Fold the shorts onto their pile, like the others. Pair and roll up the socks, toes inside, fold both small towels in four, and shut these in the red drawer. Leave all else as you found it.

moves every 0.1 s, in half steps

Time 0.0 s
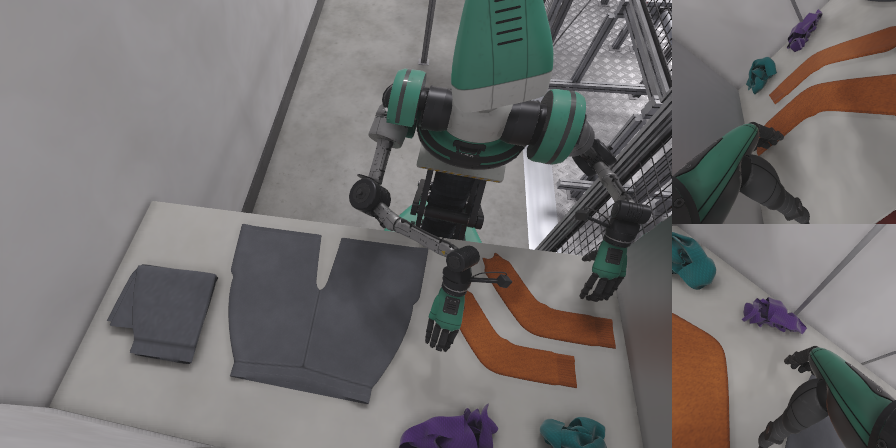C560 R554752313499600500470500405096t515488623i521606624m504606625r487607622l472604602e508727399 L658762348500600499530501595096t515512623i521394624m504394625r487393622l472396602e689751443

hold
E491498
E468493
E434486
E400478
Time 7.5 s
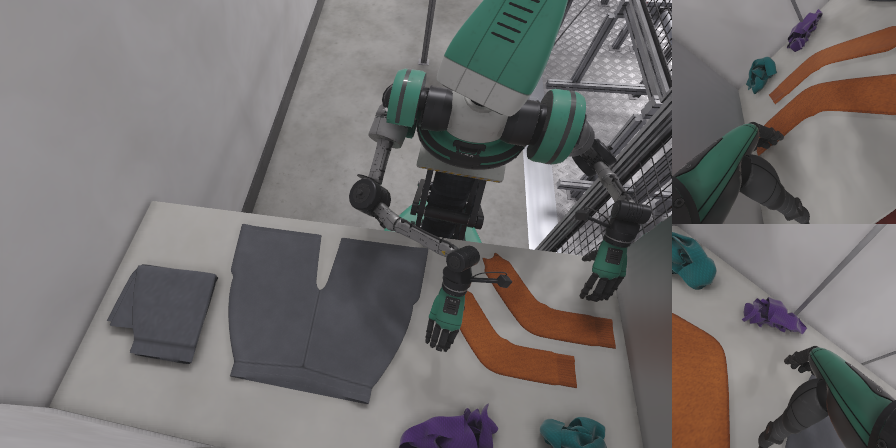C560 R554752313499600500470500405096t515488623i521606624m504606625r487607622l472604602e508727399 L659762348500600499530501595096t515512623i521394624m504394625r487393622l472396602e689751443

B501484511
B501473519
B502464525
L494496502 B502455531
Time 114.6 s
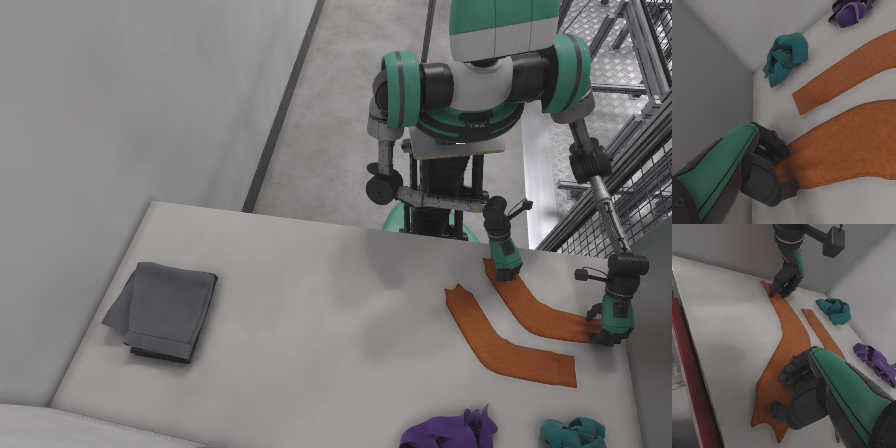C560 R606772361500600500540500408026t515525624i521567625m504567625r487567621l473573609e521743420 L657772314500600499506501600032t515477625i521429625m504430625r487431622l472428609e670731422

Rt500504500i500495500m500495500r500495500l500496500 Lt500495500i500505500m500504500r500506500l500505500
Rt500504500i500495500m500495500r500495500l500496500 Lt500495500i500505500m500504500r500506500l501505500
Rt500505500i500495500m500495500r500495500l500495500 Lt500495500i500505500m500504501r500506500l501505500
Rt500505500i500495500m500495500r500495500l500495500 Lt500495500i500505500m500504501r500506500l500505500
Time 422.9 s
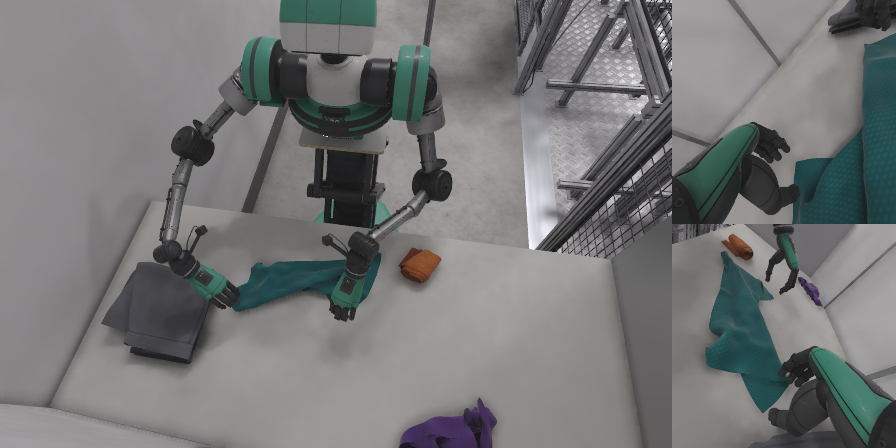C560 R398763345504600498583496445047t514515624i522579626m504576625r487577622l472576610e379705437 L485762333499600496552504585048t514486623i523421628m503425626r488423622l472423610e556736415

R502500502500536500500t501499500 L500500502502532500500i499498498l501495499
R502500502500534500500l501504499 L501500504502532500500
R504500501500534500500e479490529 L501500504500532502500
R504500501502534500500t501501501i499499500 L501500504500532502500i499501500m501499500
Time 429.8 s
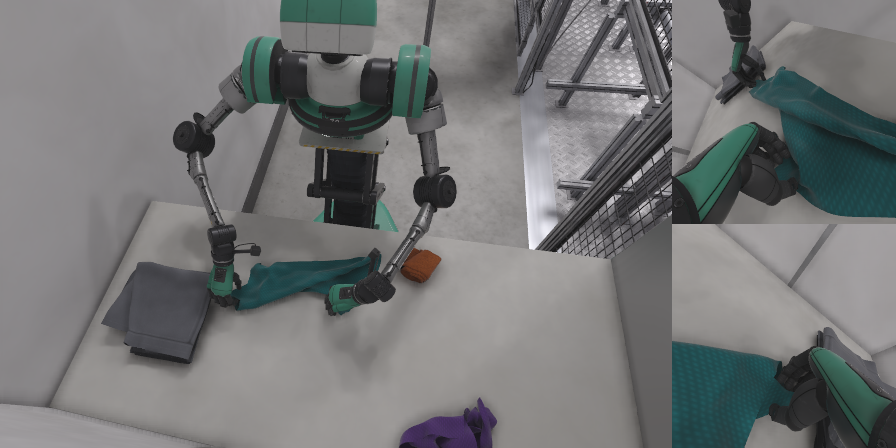C560 R401773345500600499477499403028t515522625i521565625m504564626r487563622l473568609e376710448 L485772337499600499599500489027t515475625i521433625m504434625r487436621l472430609e554726401

Rt500507500i500495500m500494500r500494500l500495500 Lt500494500i500505500m500505500r500505500l500505500
Rt501507500i500495500m500494500r500494500l500495500 Lt500494500i500505500m500505500r500505500l500506500
R498508500t501508500i500495500m500494500r500494500l500495500 L500510498t500494500i500505500m500505500r500505500l500506500
Rt501508500i500495500m500494500r500494499l500495500 Lt501493500i500505500m500505500r500505500l500506500
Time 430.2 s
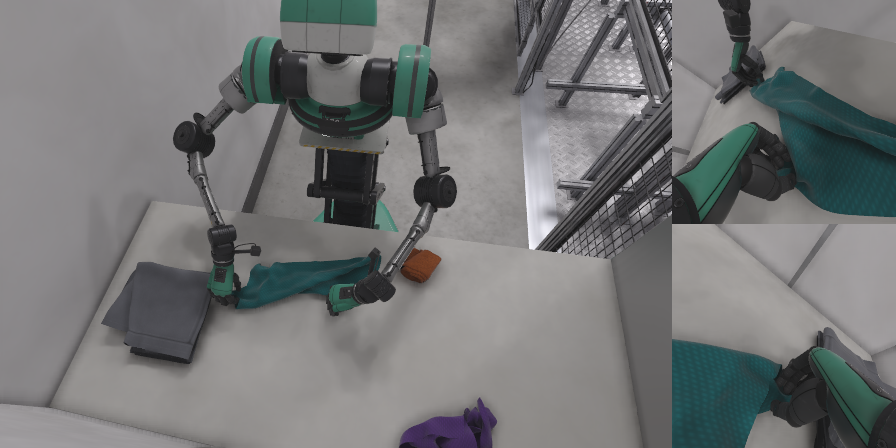C560 R401773345500600499477499403015t515528625i521559625m504557626r487556622l472561609e376710448 L485772337500600499599500489015t515469625i521439626m504440625r487442622l472437609e554726401

Rt500508499i500495500m500494500r500494499l500495500 Lt500493500i500506500m500505500r500505500l500506500
Rt500508499i500494500m500494500r500494500l500495500 Lt500493499i500506500m500505500r500505500l501506500
Rt500507500i500494500m500494500r500495500l500495500 L502508500t500493499i500506500m500505500r500505500l501506500
Rt500506500i500494500m500495500l500495500 Lt500493500i500507500m500506500r500505500l500506500
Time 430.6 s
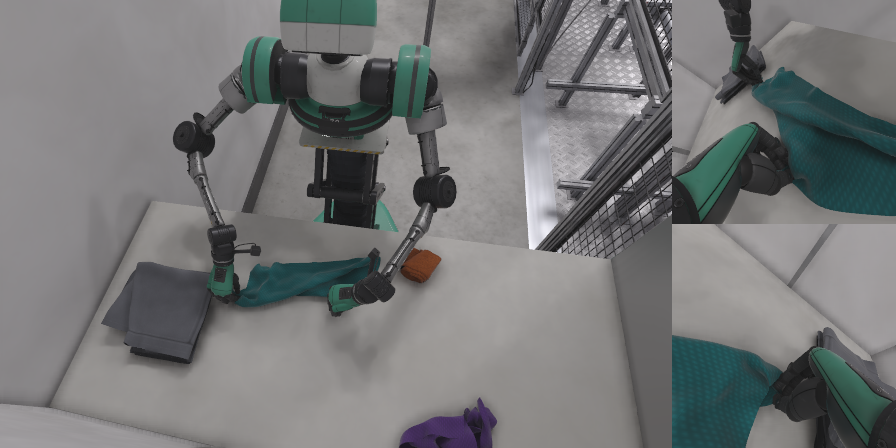C560 R401773345500600498477498403001t515536625i521553626m504549626r487548622l472555609e376710448 L485772337500600499599500489002t515462625i521446626m504446626r487448622l473445610e554726401

R500510500t500506499i500493498l500494500 Lt500494500i500507499m500506500r500505500l500506500
Rt501510497m500496498 L502510500t500492499i500507498m500506499
R498510500t502525490i499487495m501493496 Lt501490496i500507497m501503498
Rt505538482i498481491m501489494 Lt503475489i498515494m501507496
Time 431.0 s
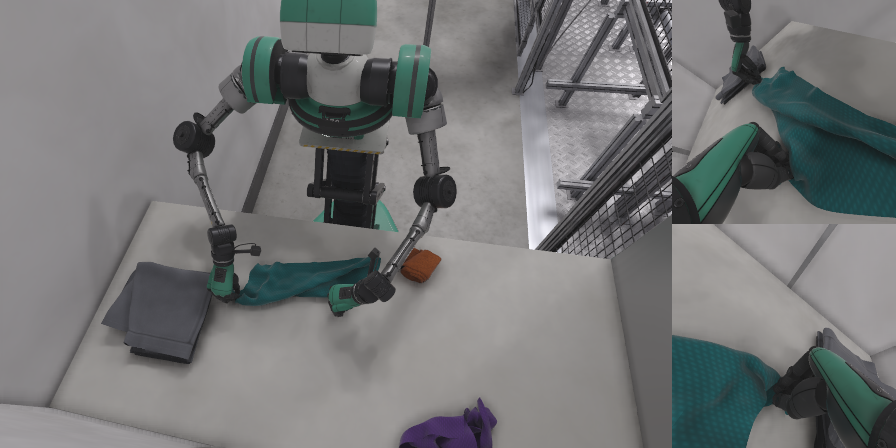C560 R401773345500600498477498403000t515536625i521549625m504548626r487547621l472549609e376710448 L485771337499600499599500489000t515461626i521449626m503449626r487453622l472451610e554726401

Rt506542477i497479489m502488493 L502510500t505462480i497521490m501511494
Lt506458476i498524488m501513493
R500510500 Lt506460477
Rt505540478 Lt505463479
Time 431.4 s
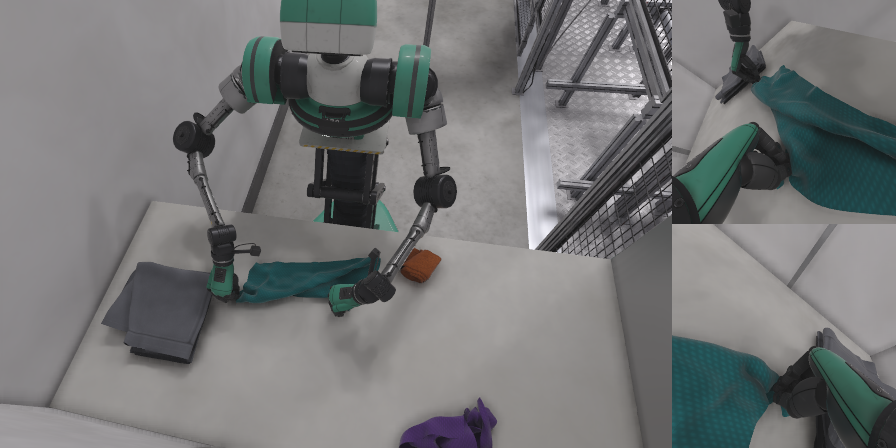C560 R401773345500600498477498403000t515538625i521549625m503545625r487547621l472549609e376710448 L485772337500600499599500489000t517456624i521451625m506448626r487453622l472451610e554726401

Li497522489
Rt505540478i497478489
hold
Rt505540478
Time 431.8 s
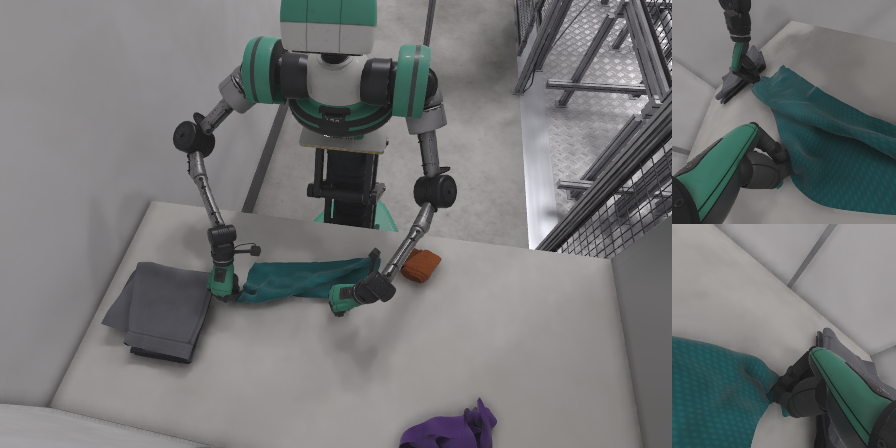C560 R401773345500600498477498403000t515538625i521549625m503545625r487547621l472549609e376710448 L485771337500600499599500489000t517456624i522449626m507448626r487453622l472451610e554726401

L500508500
hold
hold
hold
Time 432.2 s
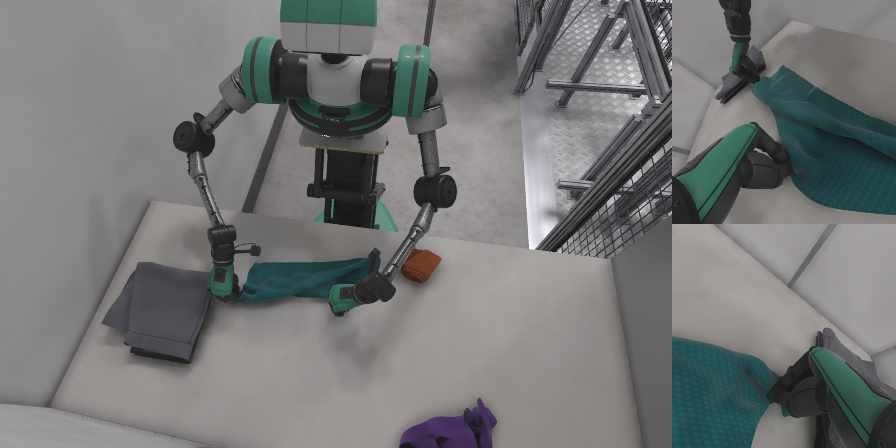C560 R401773345500600498477498403000t515539625i521549625m503545625r487547621l472549609e376710448 L485771337500600499599500489000t517456624i522449626m507448626r487453622l472451610e554726401

hold
L500510500
hold
hold
L500508500
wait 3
L500510500
hold
hold
L500508500
hold
hold
R500504500 L500502500
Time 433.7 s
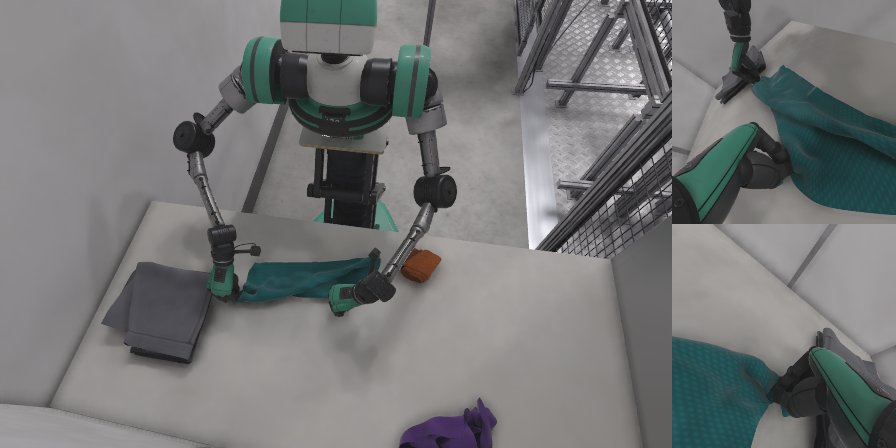C560 R401773345500600498477498403000t515539625i521549625m503545625r487547621l472549609e376710448 L485771337500600499599500489000t517456624i522449626m507448626r487453622l472451610e554726401

R498498500 L502496498
R498486500500500502500 L501484496500500502500
R498474500i497477488 L503472495
R500466500498498500500m502492495 L504466497500498502500
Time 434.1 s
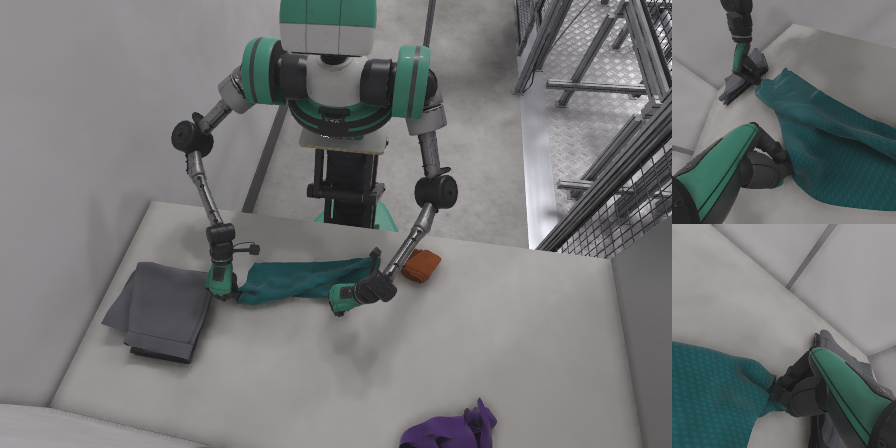C560 R401769345499600498477498403000t515540624i521550626m503544624r487547621l472549609e375709448 L486768336499600500599501489000t518455624i522449626m507448626r487453622l472451610e555725400

R500468500498498500500 L504468497500498502500
R500472500t505539478 L504472497
R500476500m501491494 L503476495502500502500
R500480500500498500500 L502482498
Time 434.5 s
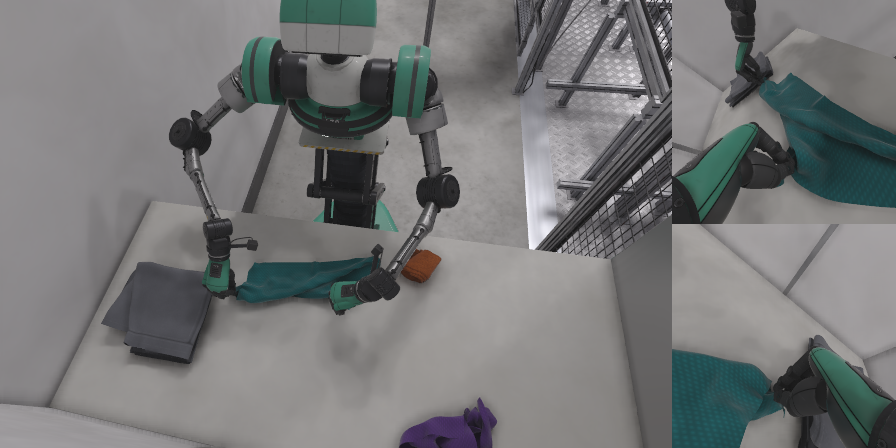C560 R401764345499600497478497403000t516540624i522550626m504545625r487547621l472549609e374707449 L487763336498600500599502490000t518455624i522449626m507448626r487453622l472451610e556724399

R500486500 L500488498
R500492500 L502494500500500502500
hold
hold
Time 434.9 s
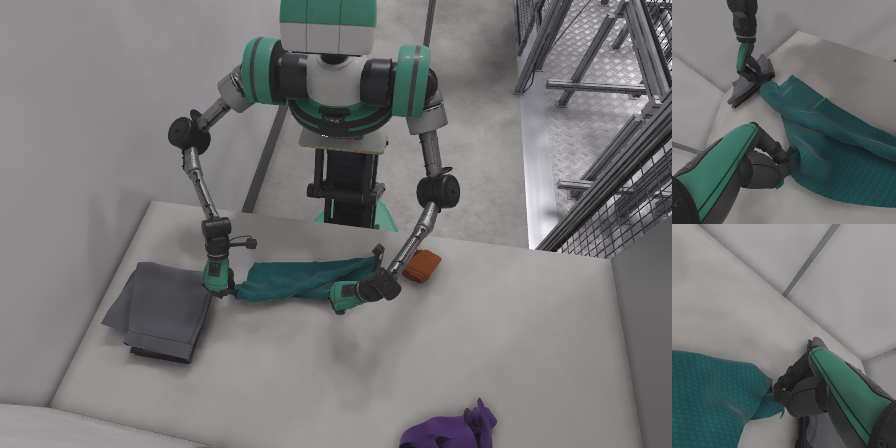C560 R401762345499600497479497402000t515540624i521550626m503545624r487547621l472549609e373707449 L487761336497600501599504490000t518455624i522449626m507448626r487453622l472451610e556723399

hold
hold
hold
Lt503464478
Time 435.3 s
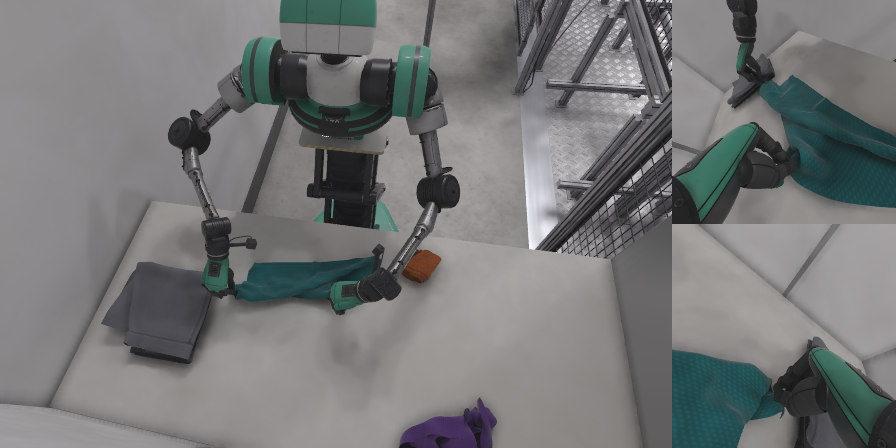C560 R401762345499600497479497402000t515540624i521550626m503545624r487547621l472549609e373707449 L487761336497600501599503490000t518455624i522449626m507448626r487453622l472451610e556723399

hold
hold
hold
hold
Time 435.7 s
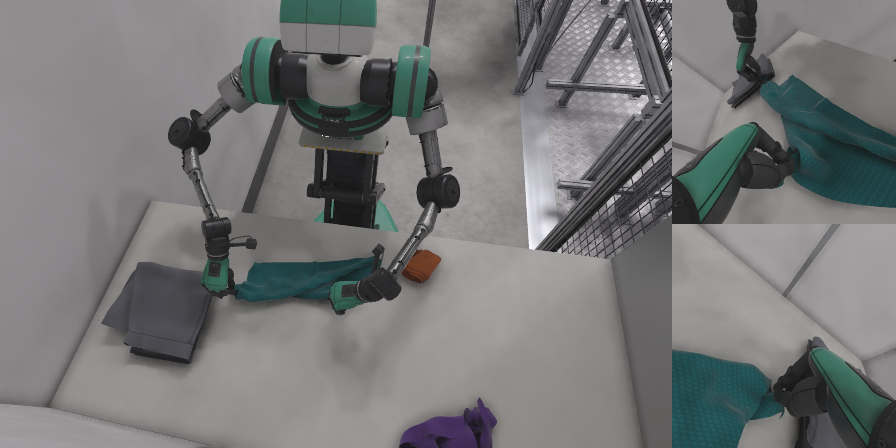C560 R401762345499600497479497402000t515540624i521550626m503545624r487547621l472549609e373707449 L487761336497600501599503490000t518455624i522448626m507448626r487453622l472451610e556723399

hold
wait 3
R500488500498500500500 L502486500498498500500
R502474500496500501500 L504474499
R502458500496500501500 L507458497496500501500
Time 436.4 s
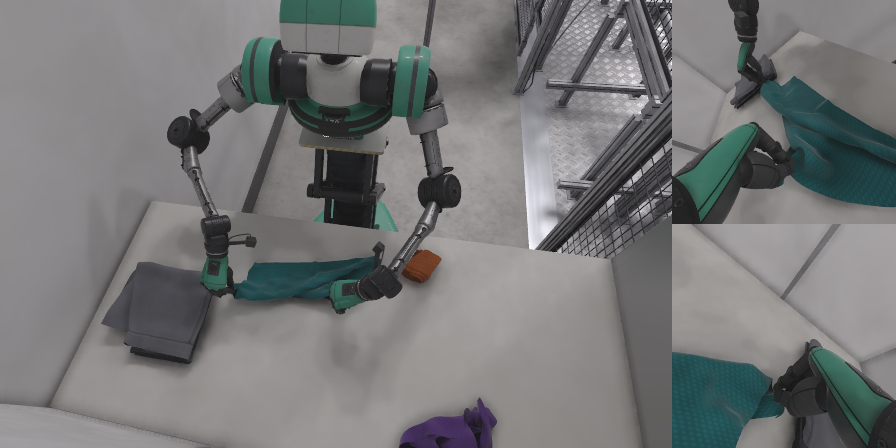C560 R401760345499600496479496402000t515540624i521550626m503545624r487547621l472549609e373706449 L487759335496600500600504491000t518455624i522448626m507448626r487453622l472451610e557723399

R502450502496500501500 L509448494494500503500
R502444500494498501500 L511440492493500503500
R502442498494498501500 L511440492494500503500
R504440497494498501500 L510440490494500503500
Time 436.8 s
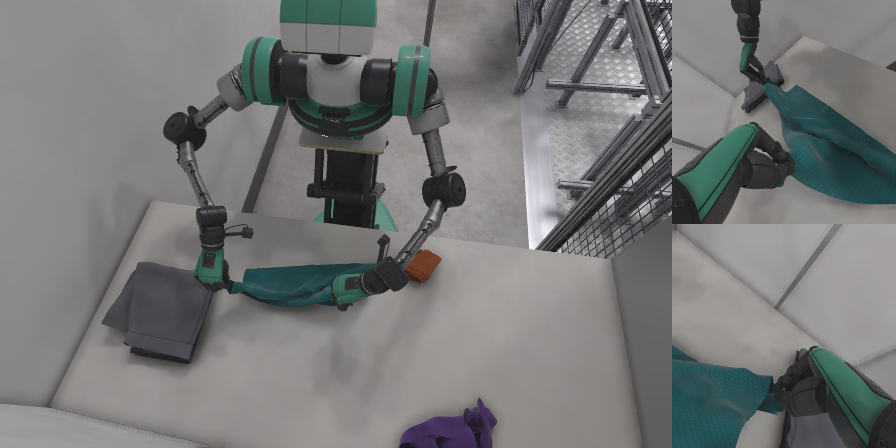C560 R401748344498600492480492402000t515540624i522550626m503545624r487547621l472549609e371703450 L489746334494600495599505490000t518455624i522448626m507448626r487453622l472451610e560721398

R504442497494498501500 L510442490493500503500
R503442495494500501500e492480500 L512442487493498503500
R503442495492500502500 L511442486493498503500
R503442493492500502500 L511444484491498504500
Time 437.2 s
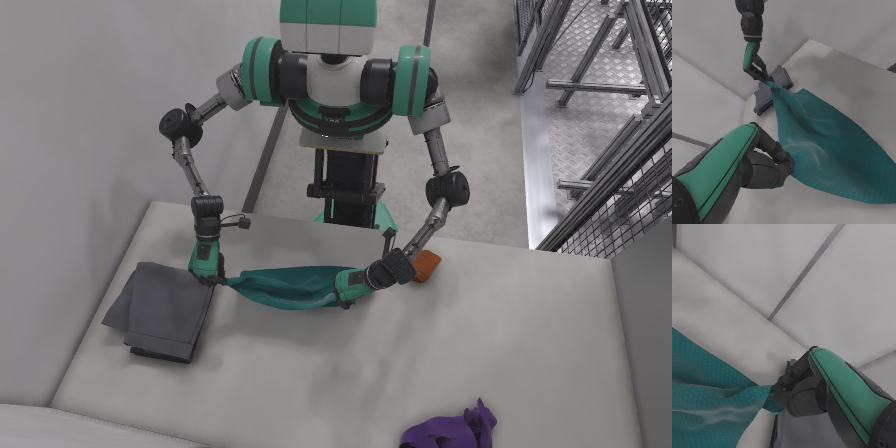C560 R402736343497599487480486403000t515540624i522550626m503545624r487547621l472549609e370699450 L491734331492599490599507491000t518455624i522448626m507448626r487453622l472451610e561717396

R503444493492500502500 L513444483489498504500
R502444491492500502500 L513446481491498504500
R502444491492500502500 L510444480491500504500
R504442491492500502500 L510444480491500504500
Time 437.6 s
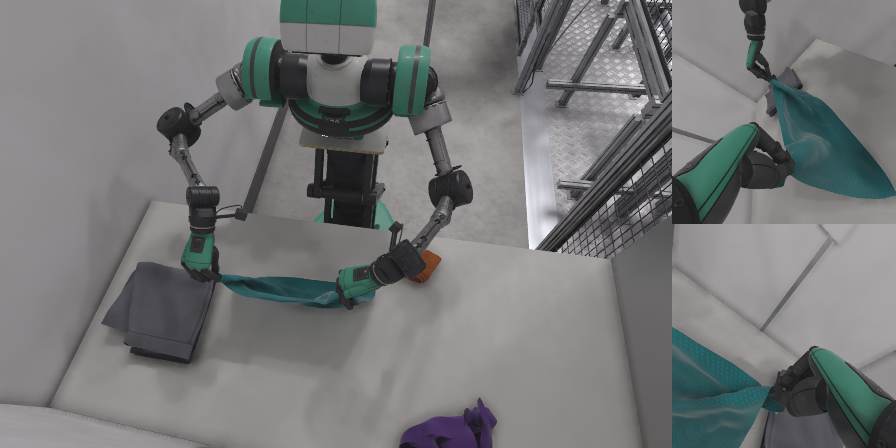C560 R402724341496598481480481404000t515540624i522550626m503544624r487547621l472549609e369697448 L494722327489598482599510491000t518455624i522449626m507448626r487453622l472451610e562714393

R504444489492500502500 L510446480491498504500
R502444489492500502500 L510446478491498504500
R502444489490500502500 L508444478489498504500
R502444487490500502500m502492495 L508444478487498505500
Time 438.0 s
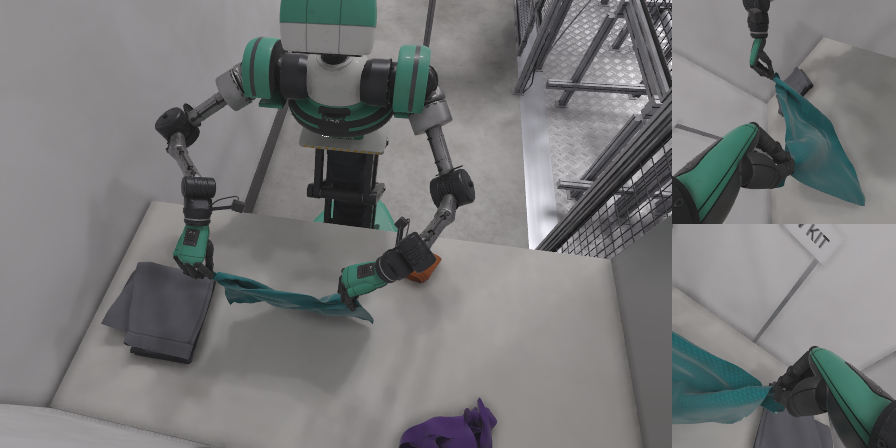C560 R403712339495597475480474405000t515540624i522550626m503544624r487547621l472549609e370695446 L495711322486596475599512492000t518455624i522449626m507448626r487453622l472451610e562709391

R499444486488500502500 L508446478487498505500
R499446486488500502500e500484490 L508446478487498505500
R501448485488500502500 L506448478487498505500
R501452485490500502500 L504452479487496505500
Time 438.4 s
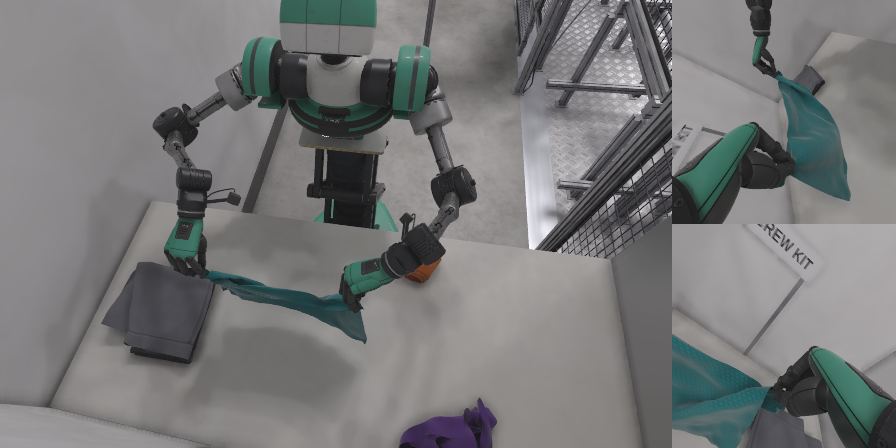C560 R403701335493594467481467408000t515540624i522550626m503544624r487547621l472549609e370692444 L497700317484593466599515492000t518455624i522449626m507448626r487453622l472451610e562705388

R501458485490500502500 L502458481489498504500
R500466488492500502500 L503468485493498503500
R498478492 L502476489494500503500
R499488496498500500500 L501488496496500501500
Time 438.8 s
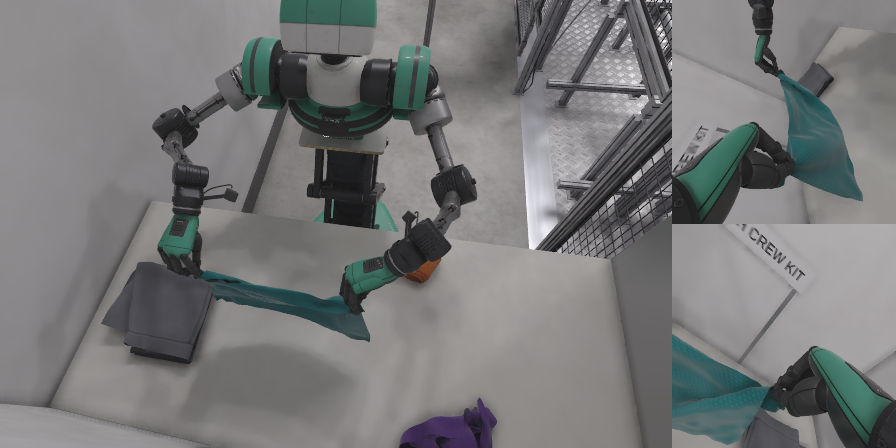C560 R403695333492593464481463409000t515540624i522550626m503544624r487547621l472549609e371691441 L497694314482590461598517492000t518456624i522449626m507448626r487453622l472451610e561702387

hold
hold
hold
E500499
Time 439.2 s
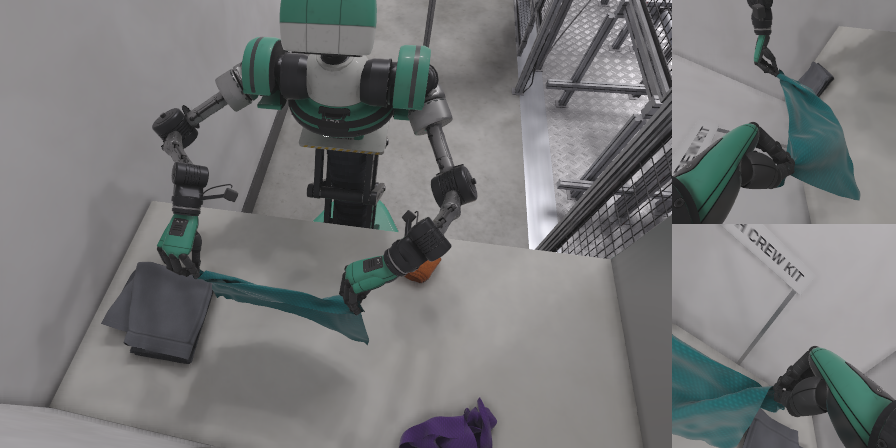C560 R403695333492593463481462409000t515540624i522550626m503544624r487547621l472549609e371691441 L497694314482590460598516492000t518456624i522449626m507448626r487453622l472451610e561702387

E500487
E500471
E500462
E500469
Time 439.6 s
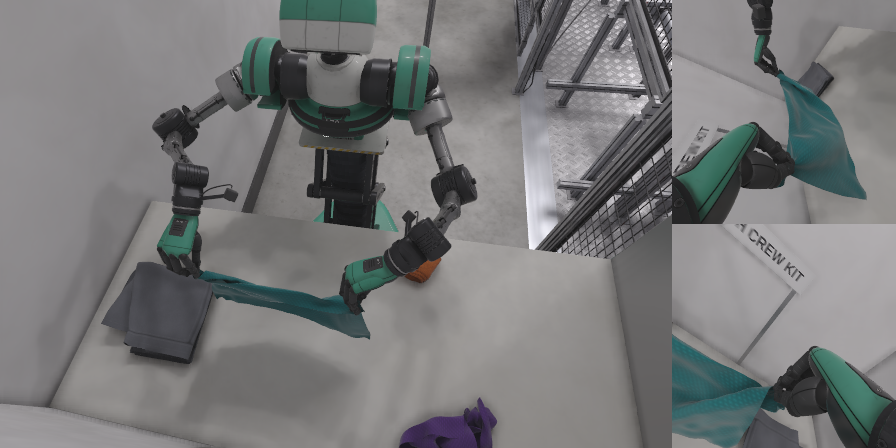C560 R403695333492593463481462409000t515540624i522550626m503544624r487547621l472549609e371691441 L497694314482590460598516492000t518456624i522449626m507448626r487453622l472451610e561702387

hold
hold
hold
hold
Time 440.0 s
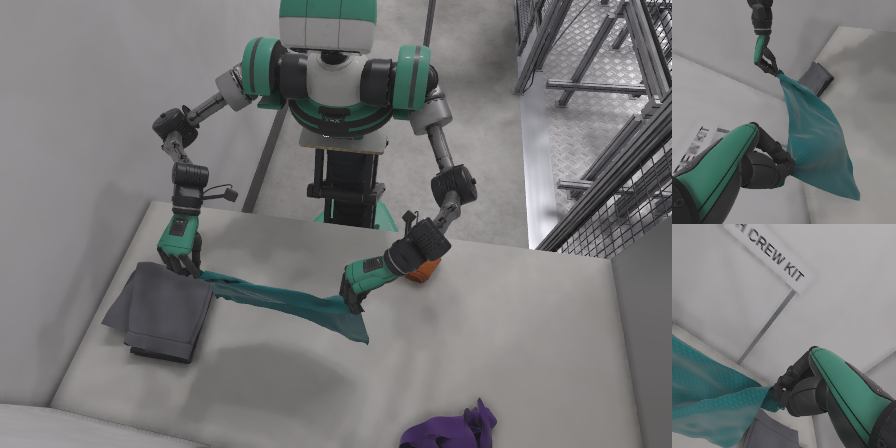C560 R403695333492593463481462409000t515540624i522550626m503544624r487547621l472549609e371691441 L497694314482590460598516492000t518456624i522449626m507448626r487453622l472451610e561702387

hold
hold
hold
hold
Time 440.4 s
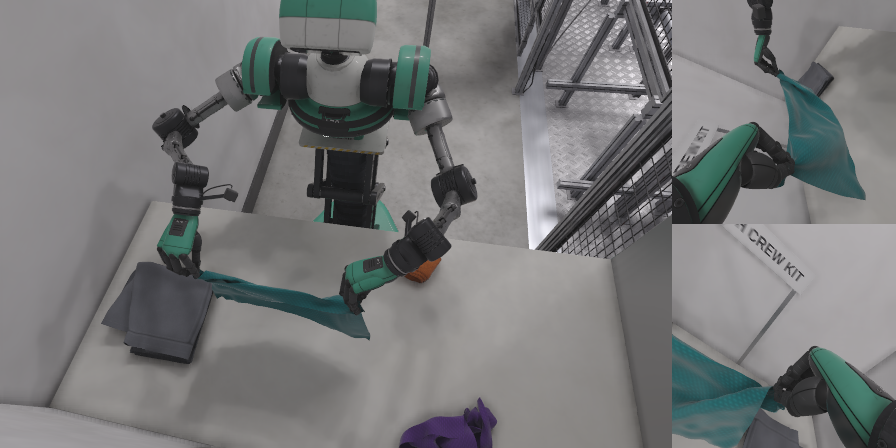C560 R403695333492593463481462409000t515540624i522550626m503544624r487547621l472549609e371691441 L497694314482590460598516492000t518456624i522449626m507448626r487453622l472451610e561702387

hold
hold
hold
hold
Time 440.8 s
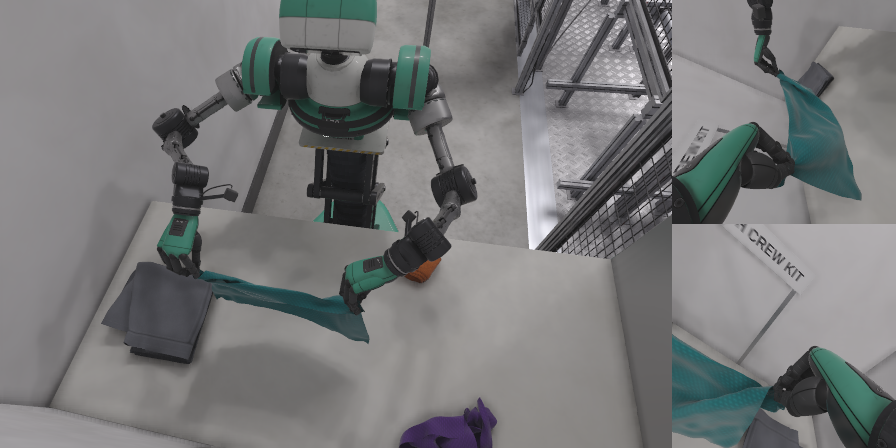C560 R403695333492593463481462409000t515540624i522550626m503544624r487547621l472549609e371691441 L497694314482590460598516492000t518456624i522449626m507448626r487453622l472451610e561702387

hold
hold
hold
hold
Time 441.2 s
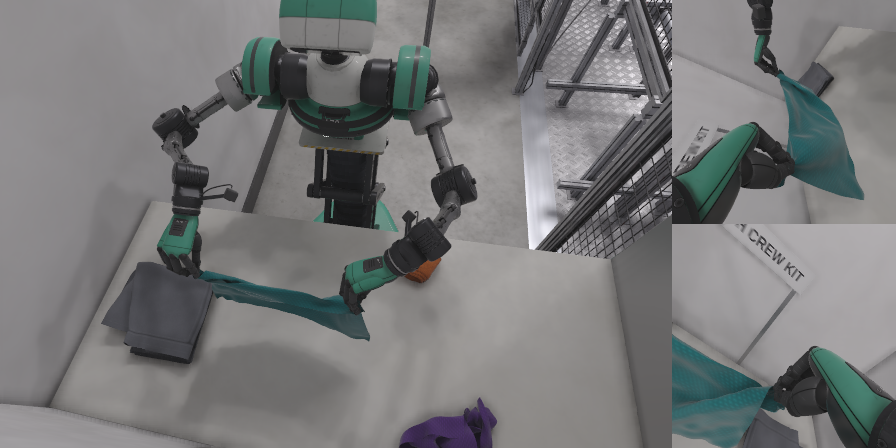C560 R403695333492593463481462409000t515540624i522550626m503544624r487547621l472549609e371691441 L497694314482590460598516492000t518456624i522449626m507448626r487453622l472451610e561702387

R497508496 L501506496
R497516493502498500500 L502516489
R494530489504498499500 L504530487
R492538489506498499500 L506540489
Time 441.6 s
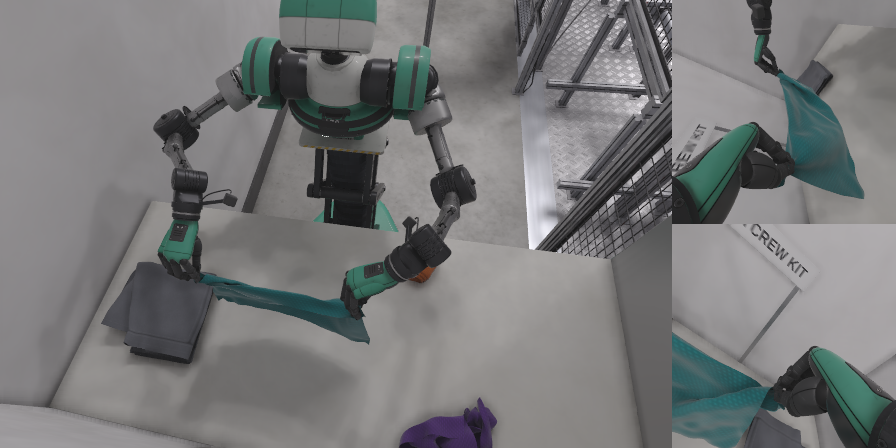C560 R402699331493593465482464408000t515540624i522550626m503544624r487547621l472549609e371692441 L498698312482590461598516492000t518456624i522449626m507448626r487453622l472451610e561703387

R493546495506500499500 L507546495
R497544505506500499500 L505544503
R499540516506500499500 L505540517
R503536526506500499500 L507536527
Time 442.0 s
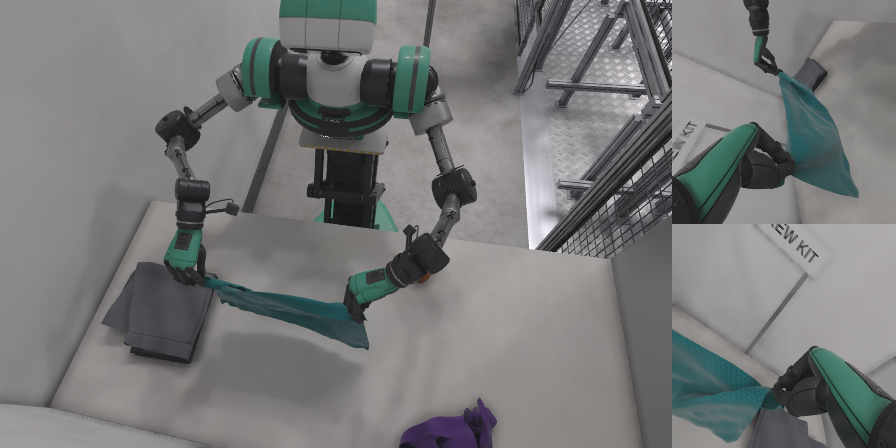C560 R401708333494595469482468407000t515540624i522550626m503544624r487547621l472549609e371695443 L499707313482590460598516492000t518456624i522449626m507448626r487453622l472451610e563708390

R506532531506500499500 L508534533
R505532534506500501500 L508532533
R505532534508500498500 L508532533
R507532533508500498500 L507532533
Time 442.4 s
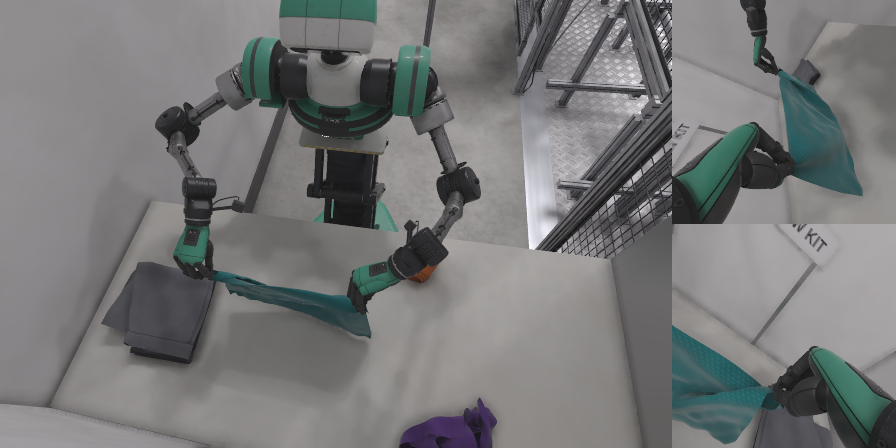C560 R402715339494596473481472406000t515540624i522550626m503544624r487547621l472549609e369696448 L500713319482590460598516492000t518456624i522449626m507448626r487453622l472451610e568714396

R506532531508500498500 L507534533
R504532532508500498500e490494522 L507534533
R505532534508500498500 L507532535
R507530533508500498500 L507530535
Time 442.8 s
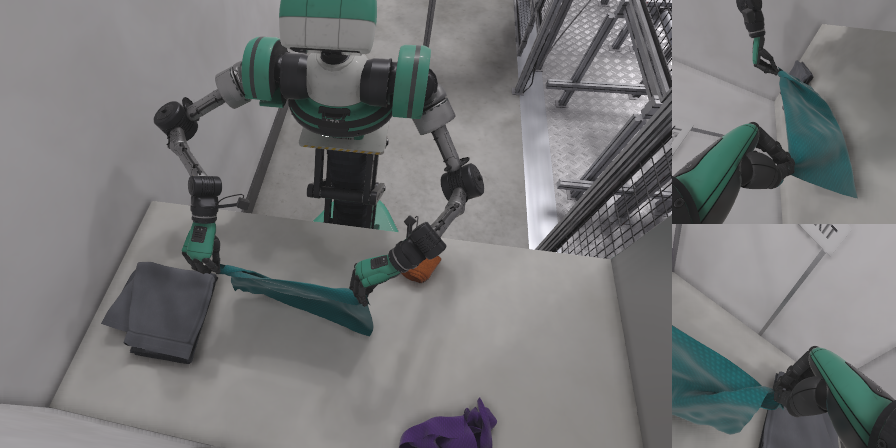C560 R404722347496598478481478404000t515540624i522550626m503544624r487547621l472549609e367695452 L502721327482590460598516492000t518456624i522449626m507448626r487453622l472451610e572719402

R506528531508500498500 L507528533
R505522527506500499500 L505522527
R504516522506500499500 L506516519
R503512516 L503512516
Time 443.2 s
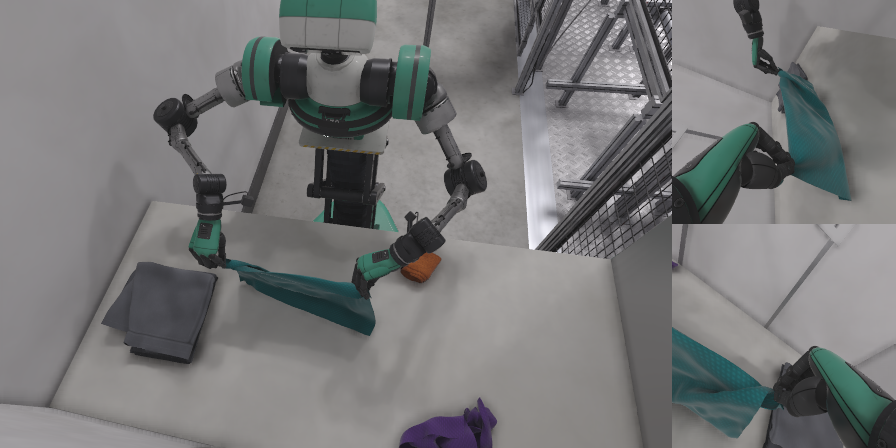C560 R405727352497598482481482404000t515540624i522550626m503544624r487547621l472549609e366695456 L503725332482590460598516492000t518456624i522449626m507448626r487453622l472451610e576722408

hold
hold
hold
hold
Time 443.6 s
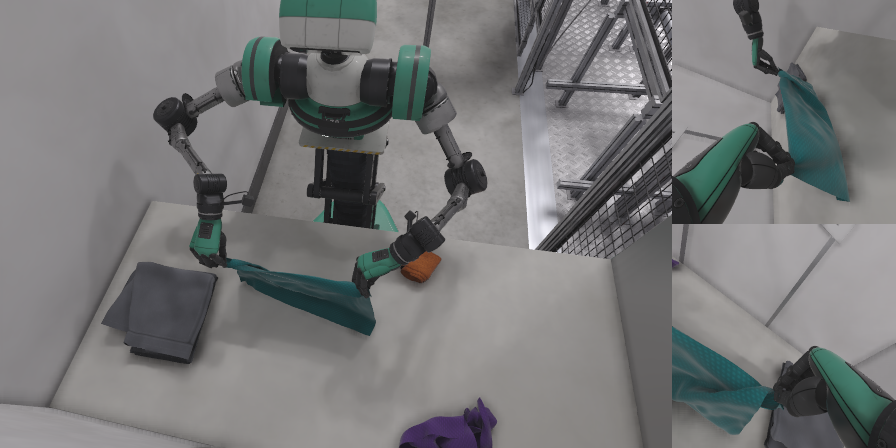C560 R405727352497598483481482403000t515540624i522550626m503544624r487547621l472549609e366695456 L503726333482590460598516492000t518456624i522449626m507448626r487453622l472451610e577723408

hold
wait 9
R502506508 L503508507
R503514518 L505514515
R505524527 L505524527
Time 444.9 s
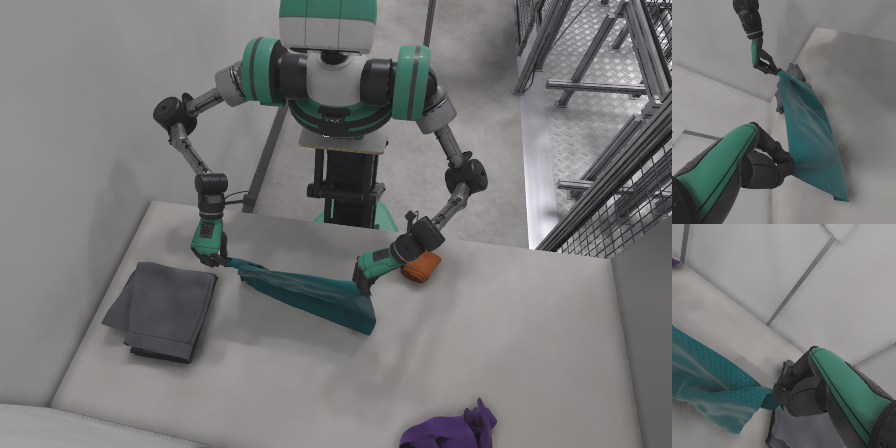C560 R406729354497598483481482403000t515540624i522550626m503544624r487547621l472549609e366695458 L503727334482590460598516492000t518456624i522449626m507448626r487453622l472451610e578724410

R507530533 L507528533
R507534535 L507534537
R507534535 L507534537502502502500
R509534535 L507536537
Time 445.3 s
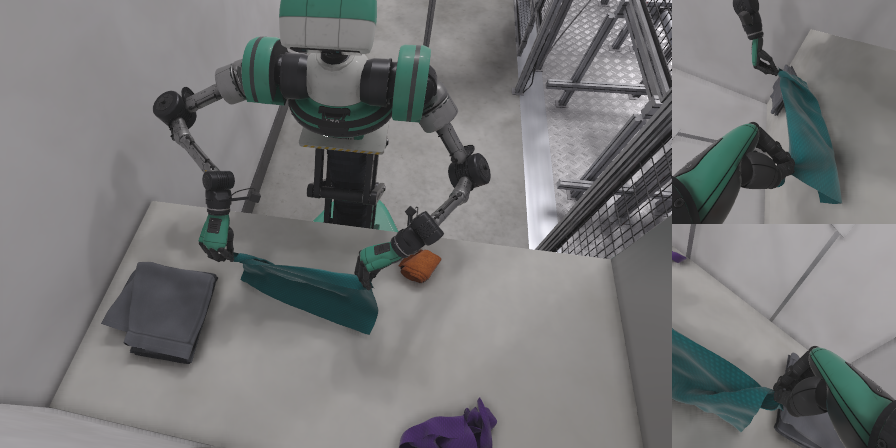C560 R407735361497598482481482403000t515540624i522550626m503544624r487547621l472549609e364694463 L505734341482590461598517492000t518456624i522449626m507448626r487453622l472451610e582726417

R509534537502500502500 L507534535
R509534537 L507534535
R507534537 L507534537
R507534535 L507534537
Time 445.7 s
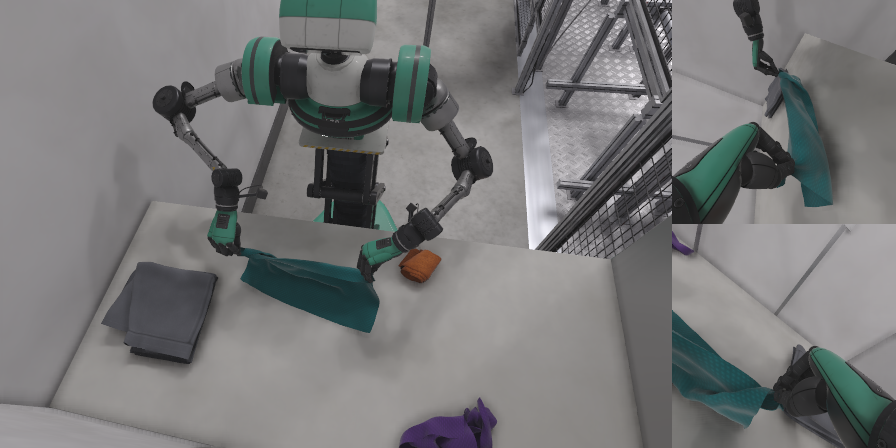C560 R409742368496599483481483403000t515540624i522550626m503544624r487547621l472549609e363693468 L506741349481590461598517492000t518456624i522449626m507448626r487453622l472451610e586728426

R507534535 L507532535
R507534535 L507534535
R507534537 L509534535502500500500
R507534537 L509534535504500499500
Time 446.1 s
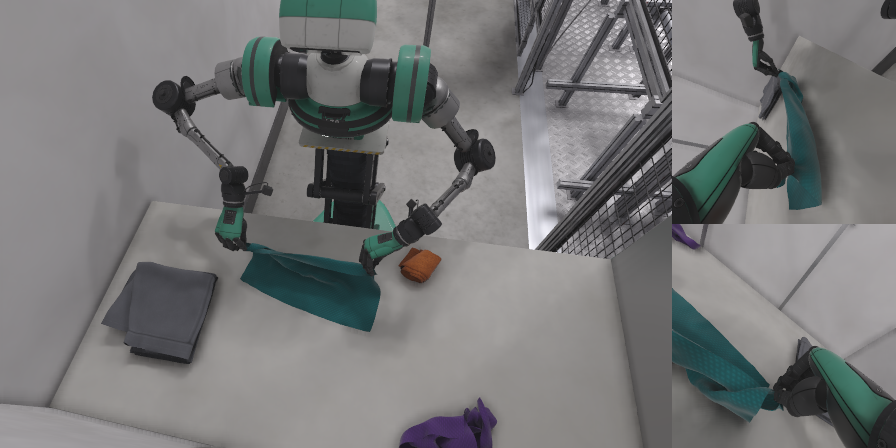C560 R410750376496599483481483403000t515540624i522550626m503544624r487547621l472549609e363692473 L507748356481590462598517492000t518456624i522449626m507448626r487453622l472451610e589729434

R507534535498500500500 L507534535
R507534535 L507534535504500497500
R507534537 L507534535
R507534535 L507534537504500499500
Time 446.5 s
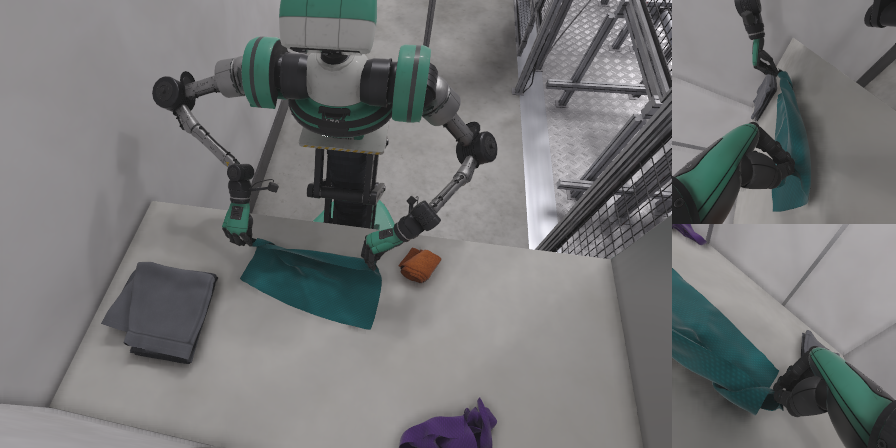C560 R412757383496598482481482404000t515540624i522550626m503544624r487547621l472549609e363691476 L509756364482592464598516492000t518456624i522449626m507448626r487453622l472451610e592729441

R507536535498500500500 L507534537
R507536535 L507534535504500499500
R507534535 L507534533504500499500
R507530533 L506532531e502500532
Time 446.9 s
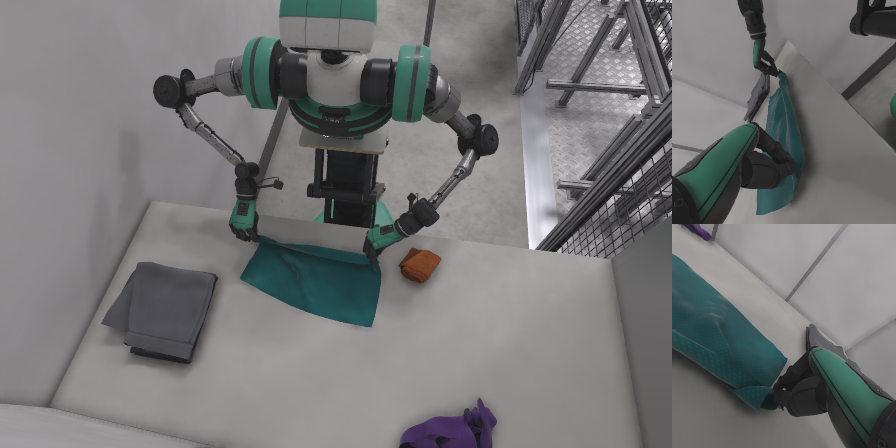C560 R413763389496598481481481404000t515540624i522550626m503544624r487547621l472549609e363691479 L510762370482592466598516493000t518455624i522449626m507448626r487453622l472451610e594728448

R505526527498500500500 L505526527502500500500e501500528
R504520522 L504520522e502500520
R503514516 L503514516502500500500e502498512
R502508508 L502508508e501498506
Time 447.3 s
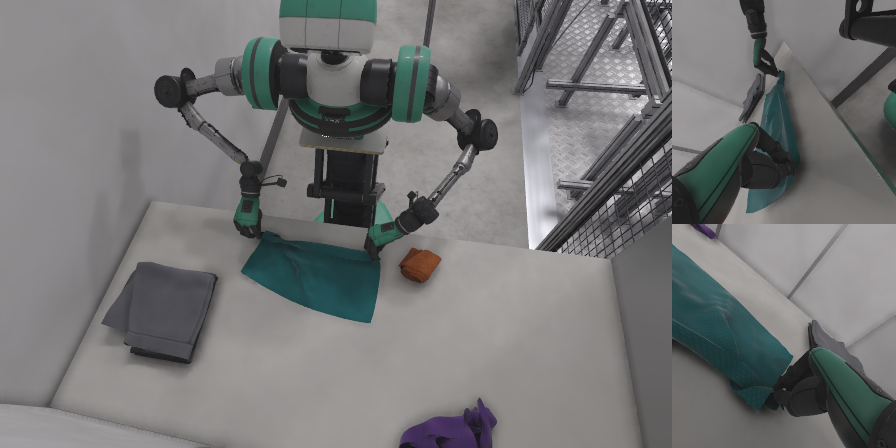C560 R414768395496598480481480404000t515540624i522550626m503544624r487547621l472549609e363691480 L511768376482593467598516493000t518455624i522449626m507448626r487453622l472451610e594728453

Le500498502
hold
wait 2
Rt505538479
Rt503527487i498486493m501500498r499507501l499506501 Lt501476487i498512495m498507495r499493501l498494501
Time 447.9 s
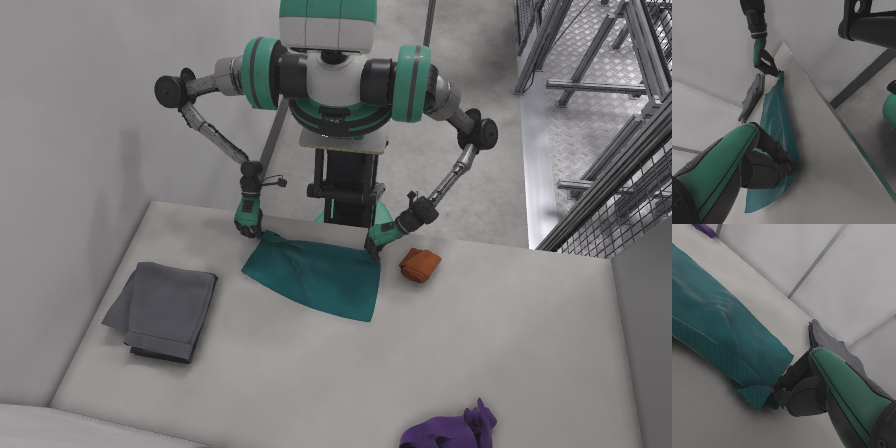C560 R415769395496598480481480404000t515540624i522551626m503544624r487547621l472549609e363691480 L511768376482593468598516493000t518455624i522448626m507448626r487453622l472451610e594728453

Rt500499498i500508500m500517502r499518502l498516502 Lt498504499i500494500m497490500r499483501l497482502
Rt499478500i499523500m499528502r499525501l500528500 Lt497524501i500475501m499476500r499475501l499475500
Rt499472501i499526499m500529502r500523500l501522499 Lt497529502i499475499m498477500r500477499l502476499
Rt500475501m501517500r501514499 Lt499526501i498484499m499485499r501486499
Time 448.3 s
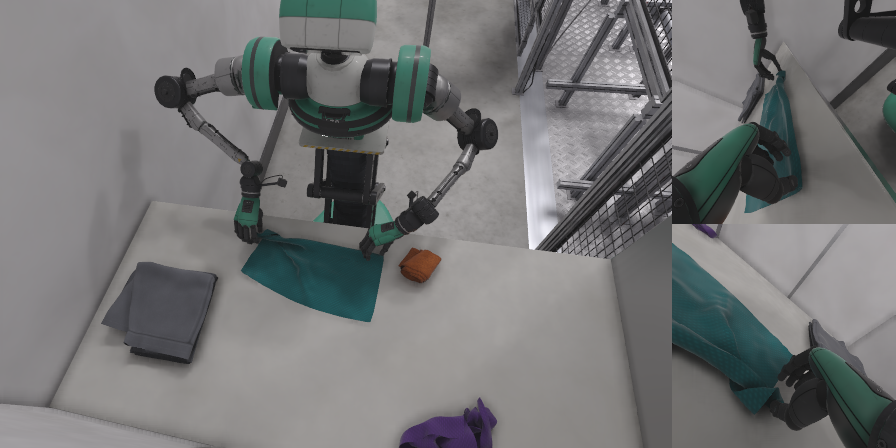C560 R414769395496598480481480404039t515520625i521574626m503574626r486574623l471576610e363691480 L511768376482593468598516493037t515478625i522426626m505426626r486427622l472424610e594728453

Rt500490500i500509499m501508499r501508499l501507499 Lt500512499i499493498m499493499r501492499l502493499
Ri500501500m501503499
Lt500501500i500498500
hold
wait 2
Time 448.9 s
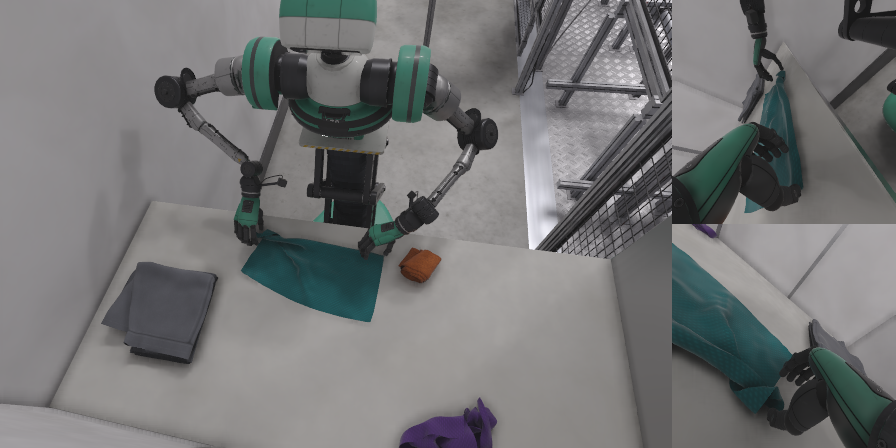C560 R414769395496598480481480404048t515515624i521578625m504579625r487579622l472581609e363691480 L511768376482593468598516493048t515485625i521422625m504421625r487421622l473420610e594728453

hold
R500498500 L500498500
R500496500 L500496500
R500494500 L500494500
R500494500 L500494500
R500494500 L502494500
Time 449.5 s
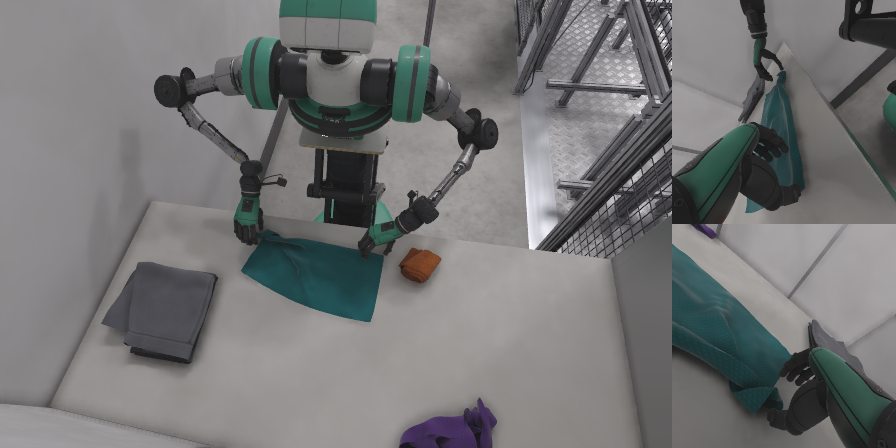C560 R414768395496598480481480404048t515515624i521578625m504579625r487579622l472581609e363691481 L511767376482593468598516493048t515485625i521422625m504421625r487421622l473420610e594727453

R500494500 L502494500
R500494500 L500494500
L500494500
R500496500
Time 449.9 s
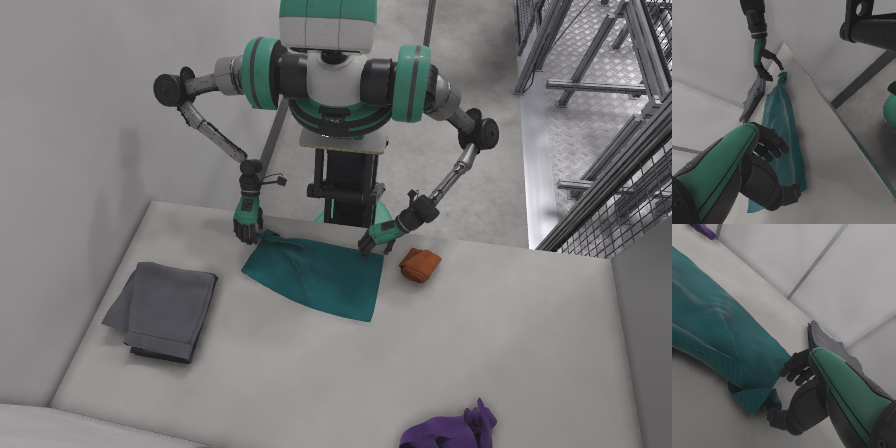C560 R415767395496598480481480404048t515515624i521578625m504579625r487579622l472581609e363690481 L512766376482593468598516493048t515485625i521422625m504421625r487421622l473420610e595727453

hold
hold
hold
R500494500 L500490498504496499500
